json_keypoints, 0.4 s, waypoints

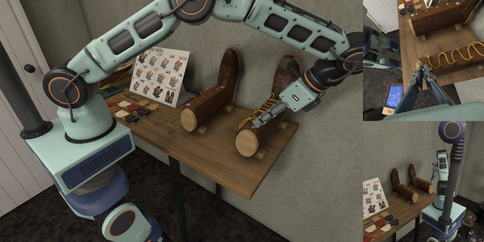R 402 -366 169, -2 60 -80, 100 0 -2, 6. Base. Camera -147 -558 534, 60 59 -54, 66 -75 -8
{"arm": {"points": [403.7, -437.2, 265.7, 388.7, -365.8, 169.6, 414.5, -365.7, 169.1]}, "base": [0.0, 0.0, 0.000]}

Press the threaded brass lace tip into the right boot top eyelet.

{"arm": {"points": [403.7, -437.1, 259.8, 391.6, -365.8, 163.5, 411.6, -365.7, 163.1]}, "base": [-0.1, 0.0, 0.000]}
